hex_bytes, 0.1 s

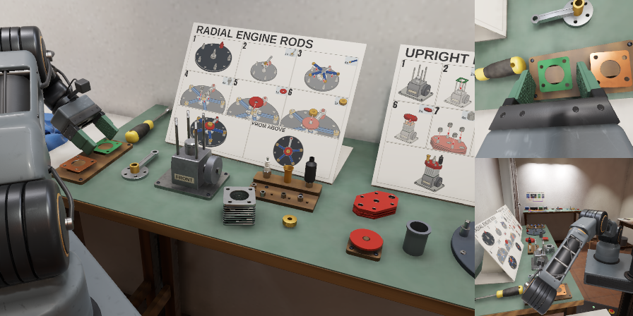R -310 455 915, 72 64 -28, -37 1 -93, 72. Base. Camera 488, 1 48 88, 100 -2 0

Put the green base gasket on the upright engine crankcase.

800800800800800800441800800800
